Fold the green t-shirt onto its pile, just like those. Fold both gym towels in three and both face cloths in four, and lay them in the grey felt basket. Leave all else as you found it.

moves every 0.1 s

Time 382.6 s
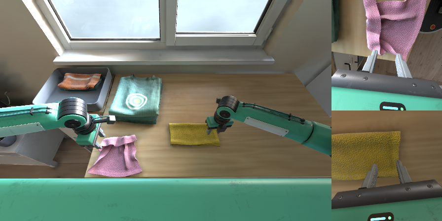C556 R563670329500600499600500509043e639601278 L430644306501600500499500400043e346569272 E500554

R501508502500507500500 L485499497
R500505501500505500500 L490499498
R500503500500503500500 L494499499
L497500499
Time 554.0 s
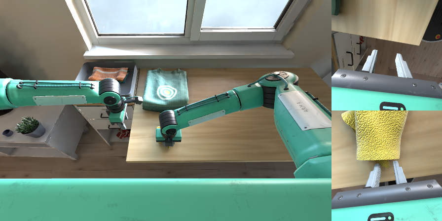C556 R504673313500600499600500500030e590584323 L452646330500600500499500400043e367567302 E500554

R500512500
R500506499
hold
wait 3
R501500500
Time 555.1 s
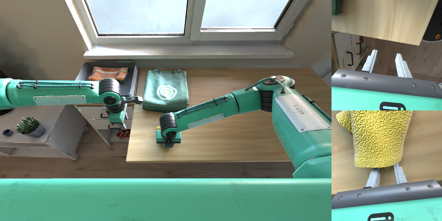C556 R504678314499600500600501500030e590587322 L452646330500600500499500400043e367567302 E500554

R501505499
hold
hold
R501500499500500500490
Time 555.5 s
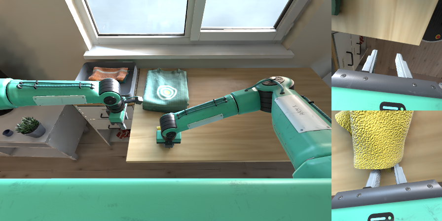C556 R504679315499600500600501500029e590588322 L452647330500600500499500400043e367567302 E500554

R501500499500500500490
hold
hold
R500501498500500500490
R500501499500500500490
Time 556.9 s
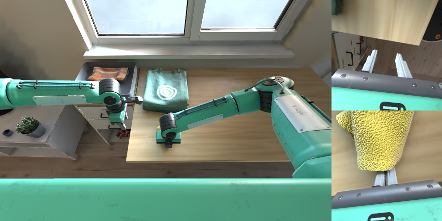C556 R504679315500600501600500500005e590588322 L452646330500600500499500400043e367567302 E500554

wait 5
R501500499
hold
hold
R501498499
R501494499
R502488500
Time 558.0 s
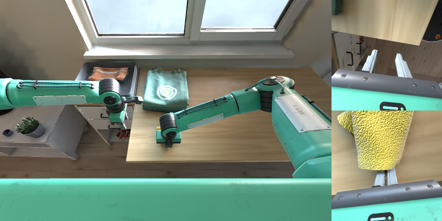C556 R504678314500600501600500500005e590587322 L452646330500600500499500400043e367567302 E500554

R502482500
R503476501499500500500
R504470502
R506465503500499500500e507475504
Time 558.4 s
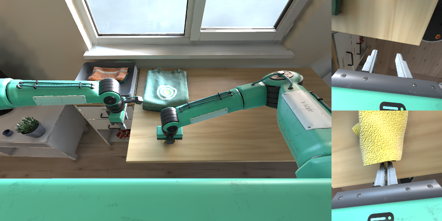C556 R505667315500600500600500500005e593582322 L452646330500600500499500400043e367567302 E500554

R506461504
R508460506502500500500
R511459507504500500500
R512460508504500500500
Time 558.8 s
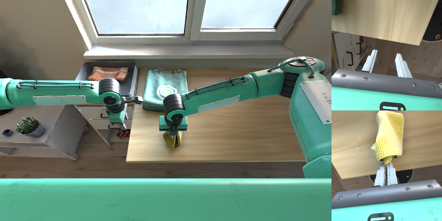C556 R508652318499600502600501500005e598570323 L452646330500600500499500400043e367567302 E500554

R513460510504500500500
R514460511504500499500e516472496
R514460510504500499500e514470496
R513461510505500500500e514474494
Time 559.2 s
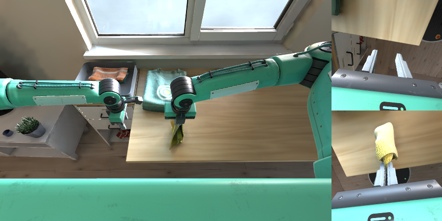C556 R514632323500600509600500500005e605558321 L452646330500600500499500400043e367567302 E500554

R512460509505500500500e514476492
R511460509504500500500e513475492
R510460508503499500500
R509457508504500500500
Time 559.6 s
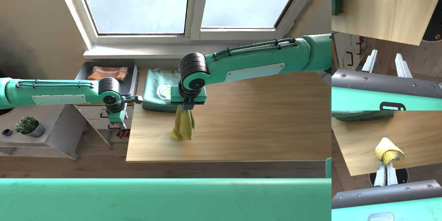C556 R519613328499599516600501501005e611546317 L452646330500600500499500400043e367567302 E500554

R509459507504500500500
R508460507504500500500
R508461506504500499500e507478492
R507464505503500499500e505480493
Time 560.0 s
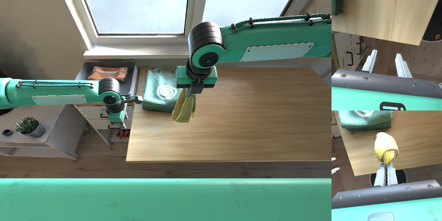C556 R522598331500598521600500500004e615536313 L452646330500600500499500400043e367567302 E500554

R505469504502500500500e506484493
R504475504502500500500
R504480503502500500500
R502487501
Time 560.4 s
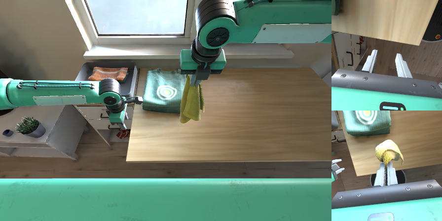C556 R525585333500597524600500500004e617531310 L452647330500600500499500400043e367567302 E500554

R501492500501500500500
hold
hold
R501499499
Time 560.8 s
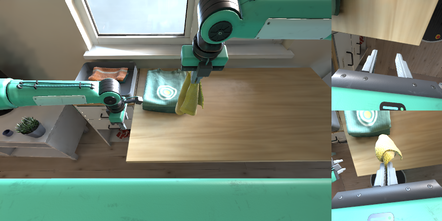C556 R525583333500597525600500500004e617530310 L452647330500600500499500400043e367567302 E500554

hold
hold
hold
hold
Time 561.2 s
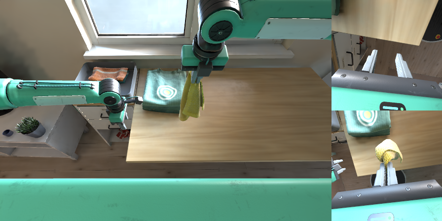C556 R525583333500597525600500500004e617530310 L452647330500600500499500400043e367567302 E500554

hold
hold
hold
hold
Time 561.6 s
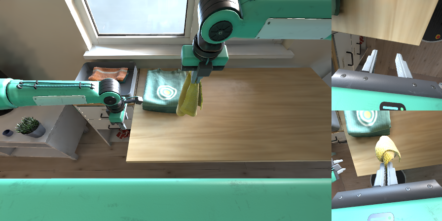C556 R525583333500597525600500500004e617530310 L452647330500600500499500400043e367567302 E500554

hold
hold
hold
hold
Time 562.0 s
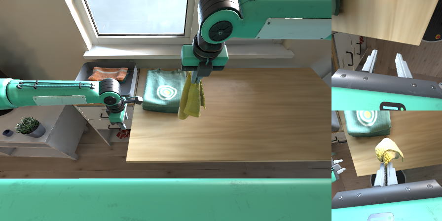C556 R525583333500597525600500500004e617530310 L452647330500600500499500400043e367567302 E500554

hold
hold
hold
hold
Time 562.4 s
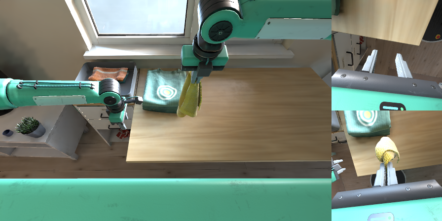C556 R525583333500597525600500500004e617530310 L452647330500600500499500400043e367567302 E500554

hold
hold
hold
hold
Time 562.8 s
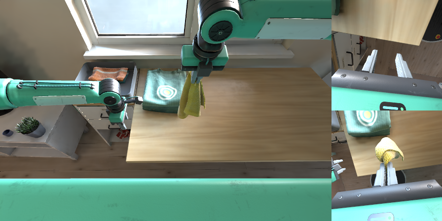C556 R525583333500597525600500500004e617530310 L452647330500600500499500400043e367567302 E500554

hold
hold
hold
hold
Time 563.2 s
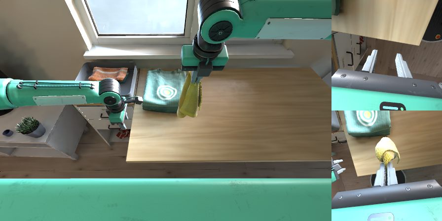C556 R525583333500597525600500500004e617530310 L452647330500600500499500400043e367567302 E500554

hold
hold
hold
hold
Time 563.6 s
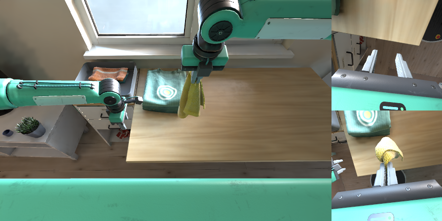C556 R525583333500597525600500500004e617530310 L452647330500600500499500400043e367567302 E500554

hold
hold
hold
hold
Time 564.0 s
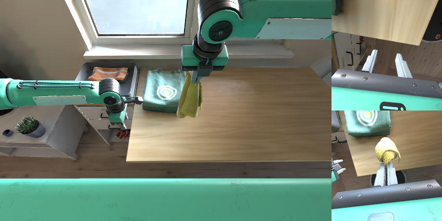C556 R525583333500597525600500500004e617530310 L452647330500600500499500400043e367567302 E500554

hold
hold
hold
hold
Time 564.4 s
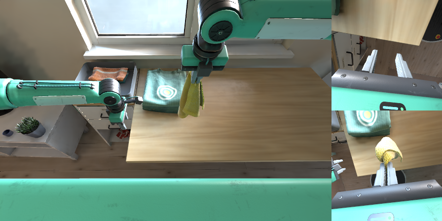C556 R525583333500597525600500500004e617530310 L452647330500600500499500400043e367567302 E500554

hold
hold
hold
hold
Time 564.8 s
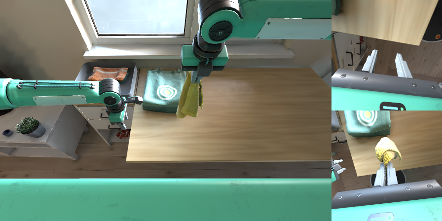C556 R525583333500597525600500500004e617530310 L452647330500600500499500400043e367567302 E500554

hold
hold
hold
hold
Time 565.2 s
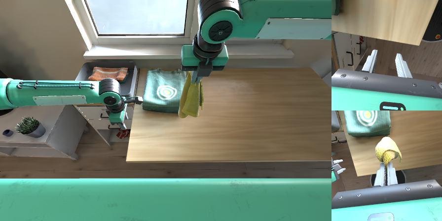C556 R525583333500597525600500500004e617530310 L452647330500600500499500400043e367567302 E500554

hold
hold
hold
hold
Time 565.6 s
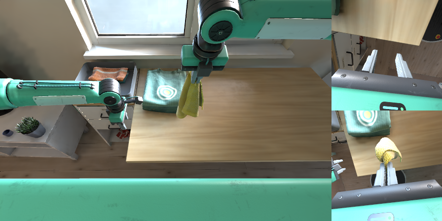C556 R525583333500597525600500500004e617530310 L452647330500600500499500400043e367567302 E500554

hold
hold
hold
hold
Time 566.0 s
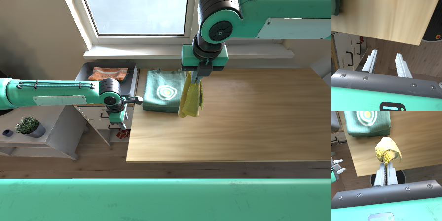C556 R525583333500597525600500500004e617530310 L452647330500600500499500400043e367567302 E500554

hold
hold
hold
hold
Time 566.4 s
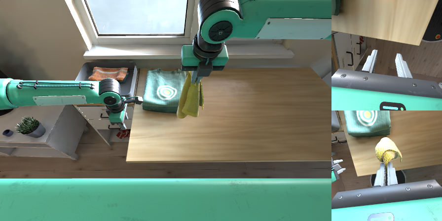C556 R525583333500597525600500500004e617530310 L452647330500600500499500400043e367567302 E500554

hold
hold
hold
hold
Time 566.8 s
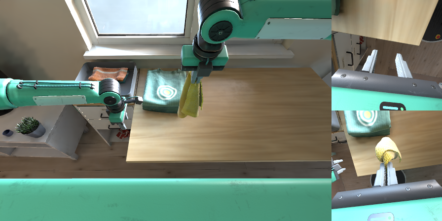C556 R525583333500597525600500500004e617530310 L452647330500600500499500400043e367567302 E500554

hold
hold
hold
L501496499500499499500
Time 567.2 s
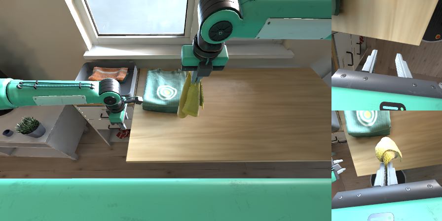C556 R525583333500597525600500500004e617530310 L452647330500600500499500400043e367567302 E500554

L502492500500499497507
L503486501500500493500
L504480501500500490515
L505474501500500487500
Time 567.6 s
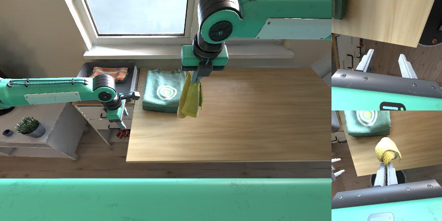C556 R525583333500597525600500500004e617530310 L453641331510600500500500400060e363566299 E500554

L507470501500500484510e485492482
L507469502500500484500
L507468502500500484509
L507468502500500483500
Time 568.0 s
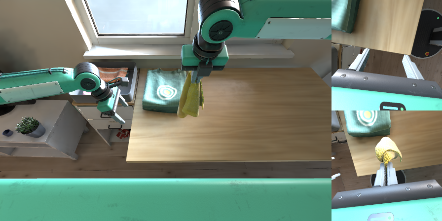C556 R525583333500597525600500500004e617530310 L456629332531595500500500400078e356563290 E500554

L507469502500500483509
L507469502500500483500
L507468502500500483509
L507468501500501484500
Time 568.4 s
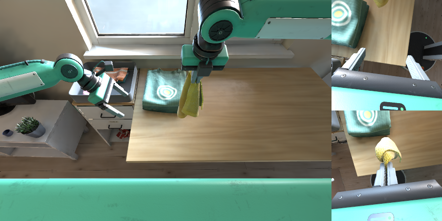C556 R525583333500597525600500500004e617530310 L459615333554584500501500400096e351563282 E500554

L507469501500501484507e494500489
L507473502500500486500e496499492
L506478501500500488500
L504485500500500492500
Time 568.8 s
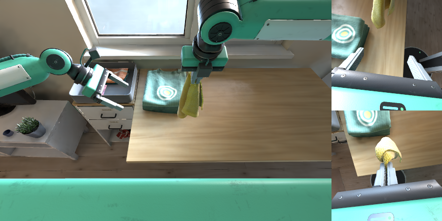C556 R525584334500597525600500500004e617531310 L462602335573568500500499400104e348564278 E500554

L502490500500500495500
hold
hold
hold
hold
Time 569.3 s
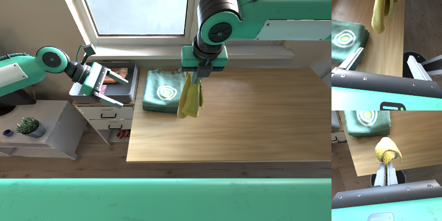C556 R525584333500597525600500500004e617531310 L462600335576565500500499400104e348564277 E500554

R501499499501499500500
R501500499
R502500498500498500500 L500500499
R502500498499497499500 L500500499500500501500
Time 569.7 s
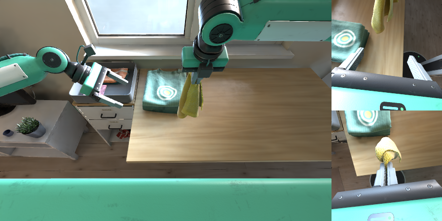C556 R525584333500597525600500502004e618531310 L462600335576565500500499400104e348564277 E500554

R503501498499496499500 L499500499
R504502498500495499500 L498501498500500501500
R505502498500493499500 L498502498500500502500
R505501498499493499500 L498502498500500502497
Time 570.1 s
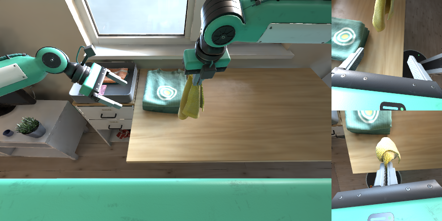C556 R527585333499597524599498511004e619532309 L461601335575566500500499400104e348564276 E500554

R505502499499492498500 L497502499501500502497
R506503499499491498500 L496502499501500503500
R506504498499490498500 L496502499500500503500
R507504497499489498500 L496503498500500503500
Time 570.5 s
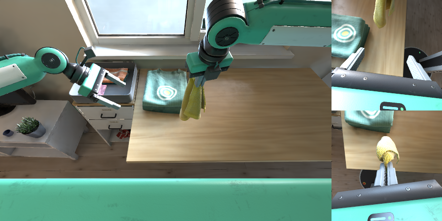C556 R529587333499597522597495525004e621534308 L459602335572569500500500400101e348563276 E500554

R508505497499488498500 L495503498500500503500
R508505498498487497500 L494503498500500503495
R507506498498486497500 L494504499500500504500
R508507497498485497500 L493505499500500504500
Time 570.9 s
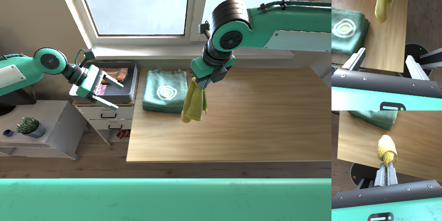C556 R532589332498598520591493541004e624537307 L456604334569572500500500400096e347563275 E500554

R509507497498484497500 L493505499500500504500
R508508497498483497500 L493505498500500504496
R508508497498482496500 L493505498500500505500
R508508498498482496500e504504497 L492505498500500505497
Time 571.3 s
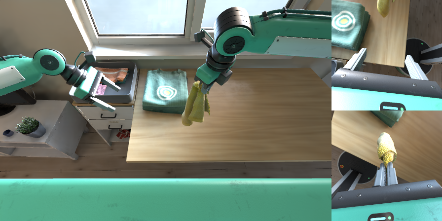C556 R536593331499599516574490566004e627540305 L452607334563578500500500400089e347563274 E500554

R508509498498483497500e505504496 L492505498500500504500e500497500
R507509497498483498500 L492505498500500504500
R507509497498483498500 L493505498501500505500
R508510498497483498500 L493506498500500505495
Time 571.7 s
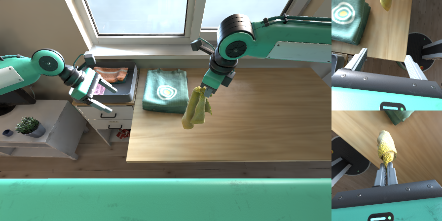C556 R539597331499599512554491584004e630541303 L449609334558582500500500400084e346561273 E500554

R508510498497482499500 L492505499500500504500
R508510498497482499500 L492505499500500504500
R507510497497483498500 L492505498500500505500
R507510497497483498500 L492505498500500505495
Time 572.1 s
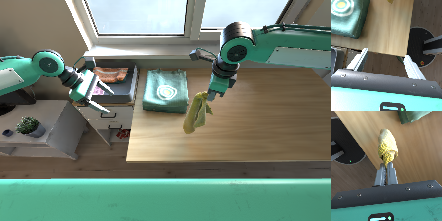C556 R542602330499600506530494595004e632545302 L445612334552585500500500400079e346561273 E500554

R506511498496482499500 L492505498500500505500
R505512498496483499500e501506500 L493505498500499504500
R503513498497484499500e498504502 L493505499501499504500
R500514498498485499500 L492505498500500505495
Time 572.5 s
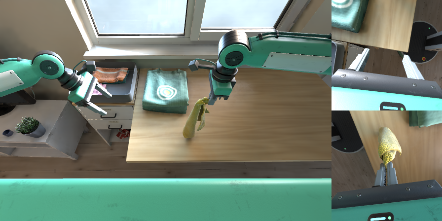C556 R543608330499600501505499600004e633548301 L441615333547588500501500400074e346561272 E500554

R494515499499491500500 L492505498500501505500
R487516499 L492506499500500504500
R479518499 L492506499500500504500
R473520499 L492505498500500505495
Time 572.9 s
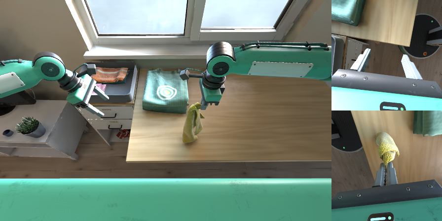C556 R536616330499600500500500600004e628552306 L438617333540591500500500400069e345561272 E500554

R471520499 L492505498500500505500
R472520499 L492505498500500504500
R475519498e475509517 L492505498500500504500
R477519498e477508514 L493505498501500505495
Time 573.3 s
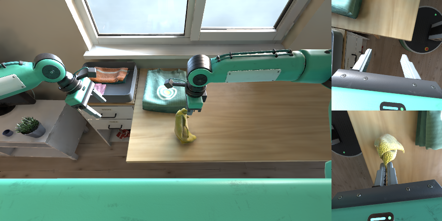C556 R525625330500600500500500600004e617557315 L434620332535594500500500400069e345561271 E500554

R478519499 L493505498501500505500
R478519499 L493505498500500504500
R478519499 L493505499500500504500
R478519498 L493505499500500505495
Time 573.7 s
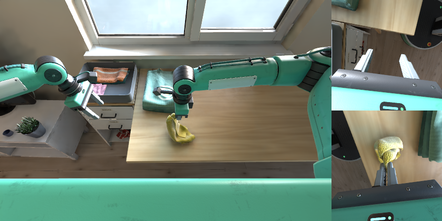C556 R514635330500600500500500600004e606562320 L430623332528596500500500400059e345561271 E500554

R478519499 L493505498500500505500
R478519499 L493505498500500505500
R478518498 L493505498500500504500
R478519498 L493505498500500504495
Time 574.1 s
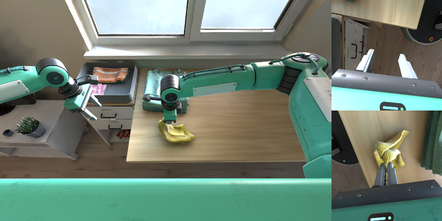C556 R504644330500600500500500600004e596569324 L427626332521598500500500400054e345561271 E500554

R477518499e473510507 L492505498500500505500
R477518499 L493505498500500505500
R477517499 L493504499500500504500
R478517499 L493504499500500504496
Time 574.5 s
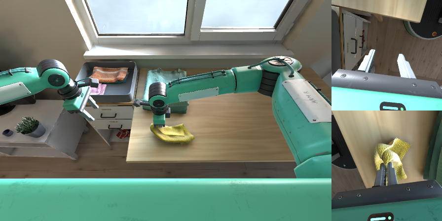C556 R493652330500600500500500600004e585573327 L423628332515599500500500400050e346561271 E500554

R479517499 L493505498500500504500e501498502
R479515499 L494504498500500504500e501496503
R480514498 L495504498500500504500e501499503
R482513498 L495504499501500504496
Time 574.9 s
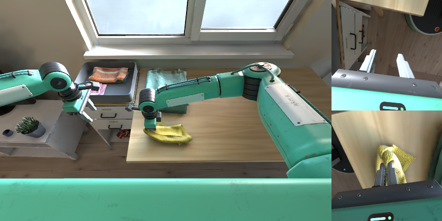C556 R484659330500600500500500600004e575579328 L420631331509600500500500400046e346561272 E500554

R484512499 L495503499501500504500
R485511499 L495502498500500503500
R486510499 L496502498500500503500
R488509499 L497502499
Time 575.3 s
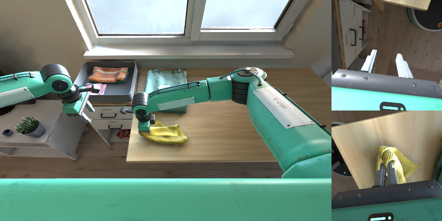C556 R477665330499600500500500600004e567583327 L418632331504600500500500400046e346561272 E500554

R489507499 L498502499500500502500
R490506499 L497502499500500502497
R492505499 L498501499500500502500
R494504499 L498500499
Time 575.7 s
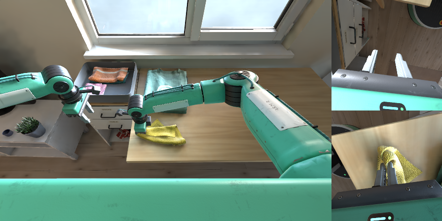C556 R472668330499600500500500600004e562586326 L416634331501600500500500400043e346561272 E500554

R495503499 L499500499500500501500
R496502499 L499500498
R497501499 L500500498500500501500
hold
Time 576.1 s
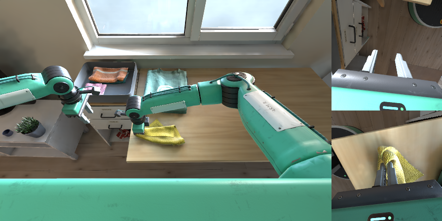C556 R470669330499600500500500600004e560587326 L416634331500600500500500400043e346561272 E500554

R500500499
hold
hold
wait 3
R503502499
